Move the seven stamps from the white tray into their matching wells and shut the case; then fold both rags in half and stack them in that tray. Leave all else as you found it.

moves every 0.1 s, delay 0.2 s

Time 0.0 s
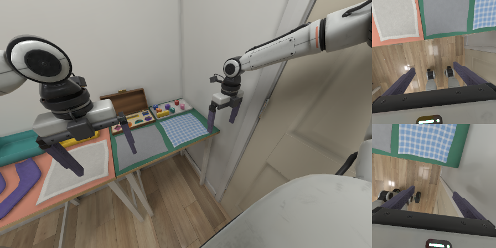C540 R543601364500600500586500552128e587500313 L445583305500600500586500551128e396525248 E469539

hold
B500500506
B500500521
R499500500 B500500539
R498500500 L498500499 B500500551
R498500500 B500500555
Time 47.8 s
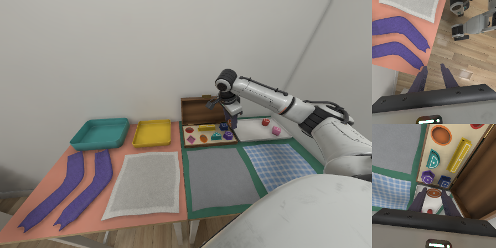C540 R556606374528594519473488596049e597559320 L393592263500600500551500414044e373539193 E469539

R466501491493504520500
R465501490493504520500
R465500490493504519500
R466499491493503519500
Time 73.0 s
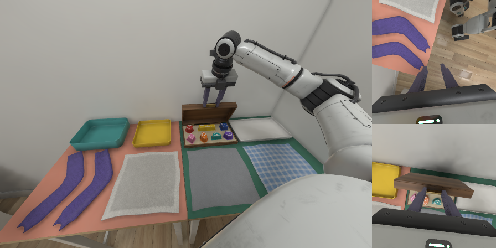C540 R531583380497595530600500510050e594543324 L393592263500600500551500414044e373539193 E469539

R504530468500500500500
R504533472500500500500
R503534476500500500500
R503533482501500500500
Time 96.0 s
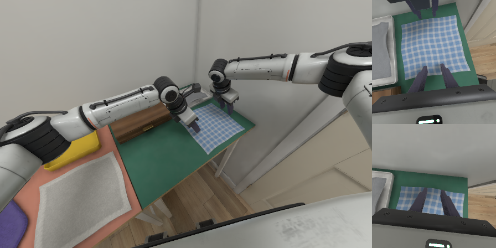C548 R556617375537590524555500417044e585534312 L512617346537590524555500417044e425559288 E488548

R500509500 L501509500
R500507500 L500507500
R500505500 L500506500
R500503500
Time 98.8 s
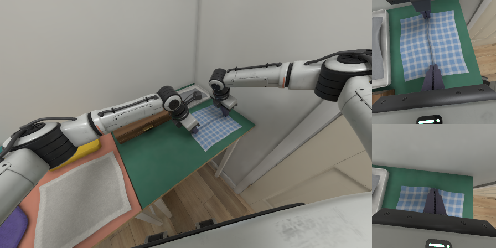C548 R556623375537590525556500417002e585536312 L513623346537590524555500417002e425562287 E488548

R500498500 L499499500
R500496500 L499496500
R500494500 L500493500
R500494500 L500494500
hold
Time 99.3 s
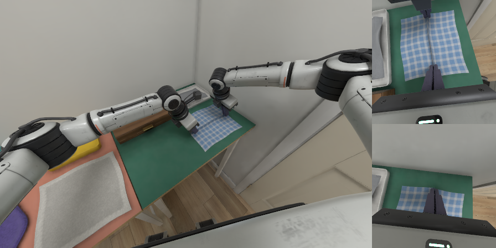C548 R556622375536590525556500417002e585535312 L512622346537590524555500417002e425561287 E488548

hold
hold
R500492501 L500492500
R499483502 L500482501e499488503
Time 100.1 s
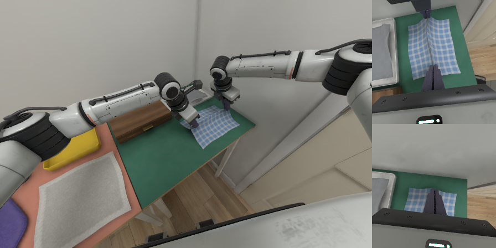C548 R555607375536590525556500417002e586529311 L512607346537590524556500417002e424553289 E488548

R495460508502500501500 L496460509502499502500
R492472514504500503500 L493471514504499504500
R488484523507500505500 L489484522507500505500
R484494531511500507500 L485494529511500507500
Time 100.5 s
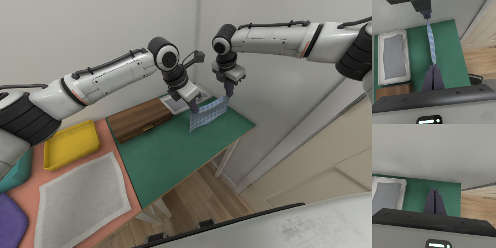C548 R553590379534590527556504417002e585522310 L510590350534590527556504417002e426543290 E488548

R478500539514499510500e494504503 L479500538515499510500
R474501545517498512500 L475501544517499512500
R472501550519499513500 L472501548518499512500
R470501552520499514500 L471500550519499513500e504497501
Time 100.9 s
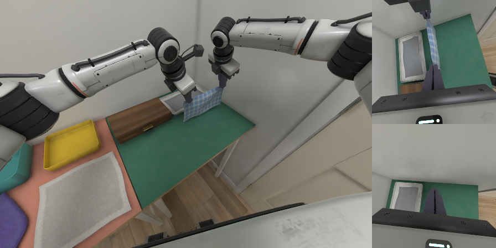C548 R544588395522587544554527420002e581524312 L502588366521587545554528421002e428540291 E488548

R468500553521498514500 L470500550520499514500e505496501
R468499552521498514500e484516506 L470499549520499514500
R469499549520499514500 L470499547519499513500
R470498545518499513500 L471498544518499512500
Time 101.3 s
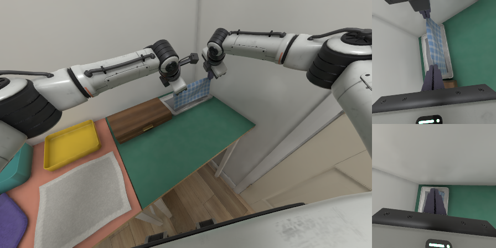C548 R531588418505573568547558433002e575531314 L489588388504573568546559434002e430539291 E488548

R473499538516499511500 L475500537516499511500
R477499532514499509500 L479500530514500509500
R482500524511499507500 L484500522511500507500
R487502518508499505500 L488502516508500505500
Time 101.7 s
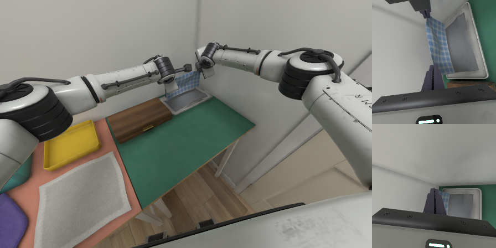C548 R520588435494556583536579450002e564540316 L478588404493555583536579451002e434543291 E488548

R492508512506500504500 L492508510505499503500
R496513506503500502500 L495514505
R499517501 L499518501500500500500
R503517498499500499500 L502517497499500499500
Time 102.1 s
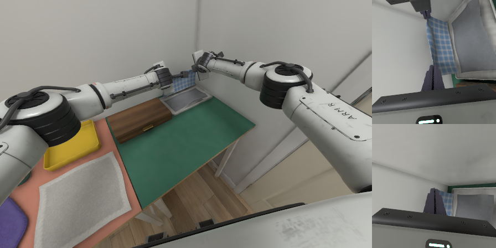C548 R516591440490548587531585457002e557546316 L474591409490548587532585457002e436547291 E488548

R506517492497500498500 L506517491497500498500
R510517487496500497500e516497502 L510517486496500497500
R514519483494500496500e520494501 L513518483494500496500
R515519481493500495500 L514520481493500495500e498502500
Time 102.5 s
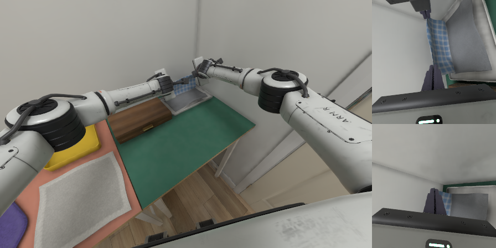C548 R518599437492551585534582454002e560547316 L476599406492551585534582454002e435550291 E488548

R515520480493500495500 L514520480493500495500e495502498
R515520480493500495500 L514519479494500495500e497505500
R516520480493500495500 L514520480493500495500e498506499
R516519480493500495500 L514520480493500495500e500506500
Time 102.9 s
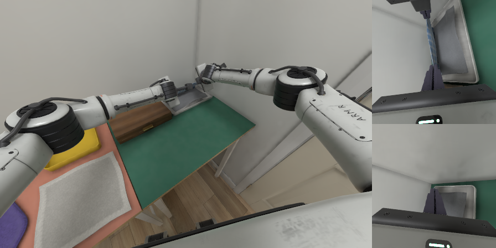C548 R524606430495559581539575447002e567546316 L482606399496559581539575447002e434551291 E488548

R514518482494500496500 L513518481494500496500
R512515485495500496500 L511515484495500497500
R509511489496500497500 L508510489496500497500
R506507493497500498500 L505507493497500498500
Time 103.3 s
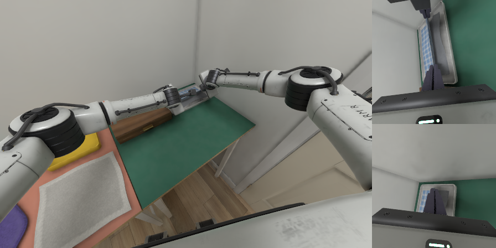C548 R530615421499567574544567440002e575545315 L488615389500567574544567440002e433554290 E488548

R503504497 L502504496498500499500
R502502499
hold
hold
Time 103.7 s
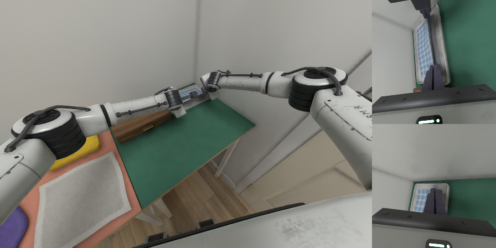C548 R532617419500569572545565439002e576546314 L490617387501569573545564438002e433555290 E488548

R500500501
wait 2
R501500500500501499518 L500500500500500500518
hold
R500500500500500500500
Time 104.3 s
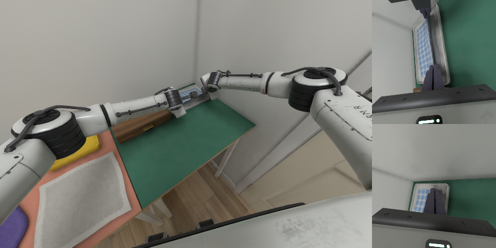C548 R532617419501569572545564438002e576546314 L490617388502569573545564438002e433555290 E488548

hold
R499500500
hold
R500499499 L501499499
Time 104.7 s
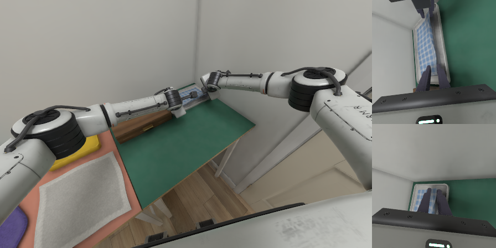C548 R532617419501569572545564438020e576546314 L489617388501569573545564438020e433555290 E488548

R502492496 L503492496
R505483493 L504483493
R507476489499500500500 L504476487
R508475484498500499500 L502474481498499499500
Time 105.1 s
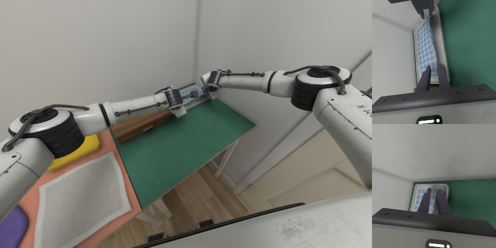C548 R533613417501569573545564438020e579543314 L491613386502569573545564438020e432553290 E488548

R507477479497500497500e515479495 L495478471496500498500e476485497
R505482475495501496540e511479496 L485482462495500497540e463486493
R504485472493501496540e509482495 L478485456494500496540e458487488
R504486470492501495540 L477486452492500495540
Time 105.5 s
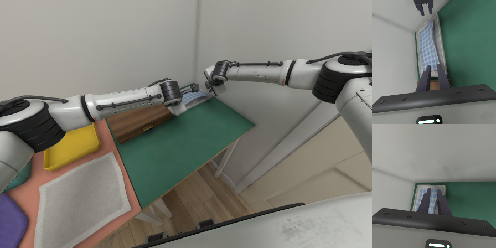C548 R536604410503571570547561436020e585538312 L489605376503571570547561436020e426549290 E488548

R505485470492501495540 L476486450492500495540
R504485470493500495531 L476486451492500496524
R504486472493500495500 L477487454492500496500
R504488475494501496500 L481488460493500497500
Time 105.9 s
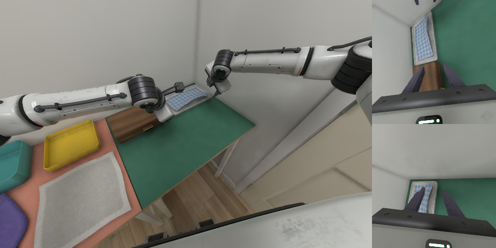C548 R538597395509578561551549429070e590529309 L478597352509578562551550430069e403543281 E488548

R502492483496501497500 L487492472495500498500
R501496491497501499500 L493497485497500499500e489494492
L497500494
R500500500 L499500499
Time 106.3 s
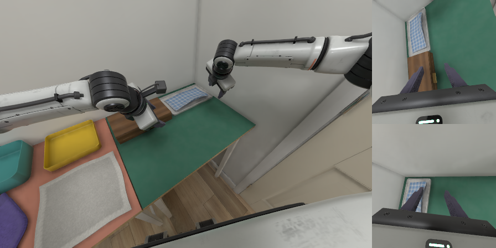C548 R539593387513582556552542426070e592526308 L472593340512582556552543427069e394541275 E488548

hold
hold
R500500500
hold
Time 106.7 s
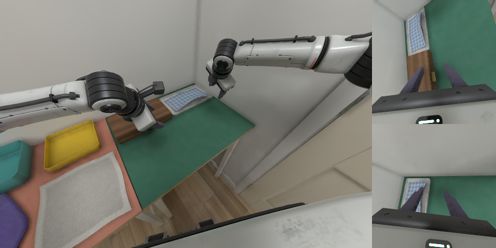C548 R539593387513582555552542425070e591526308 L471594339512582556552543426069e393541275 E488548

hold
hold
hold
hold
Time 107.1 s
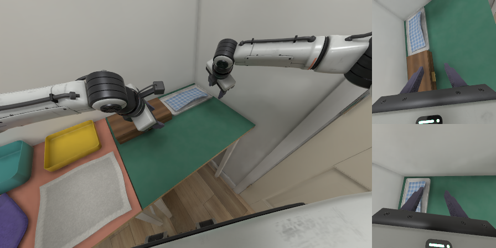C548 R539593387513582555552542425070e591526308 L471594340512582556552543426069e393541275 E488548

hold
hold
hold
hold
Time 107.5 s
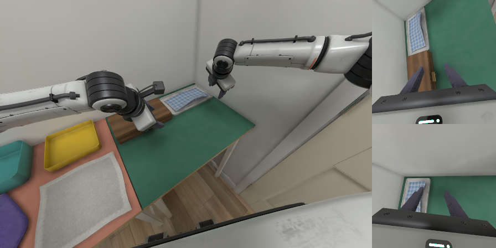C548 R539593387513582555552542425070e591526308 L471594340512582556552543426069e393541275 E488548

done
